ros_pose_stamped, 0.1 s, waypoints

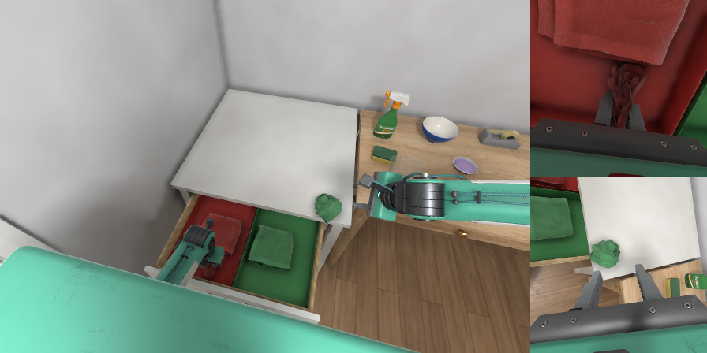R 565 -144 998, 50 38 -78, 84 -1 54, 50. L 377 280 670, 0 0 -100, -1 -100 0, 17. Base. Head 14 52. Camera 127 17 1575, 60 15 -79, 24 -97 0
right_pose: {position: {x: 0.5648, y: -0.1440, z: 0.9984}, orientation: {x: 0.631, y: 0.701, z: 0.325, w: 0.064}}
right_gripper: {position: 0.0500}
left_pose: {position: {x: 0.3773, y: 0.2798, z: 0.6703}, orientation: {x: 1.000, y: -0.006, z: -0.001, w: 0.001}}
left_gripper: {position: 0.0168}
base: {forward: 0.0000, left: 0.0000, turn_left: 0.000}
head: {pan: 0.244, tilt: 0.908}

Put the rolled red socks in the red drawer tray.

right_pose: {position: {x: 0.5648, y: -0.1441, z: 0.9984}, orientation: {x: 0.630, y: 0.701, z: 0.329, w: 0.066}}
left_pose: {position: {x: 0.3756, y: 0.2796, z: 0.6609}, orientation: {x: 1.000, y: -0.007, z: -0.001, w: 0.001}}
left_gripper: {position: 0.0147}
head: {pan: 0.250, tilt: 0.907}
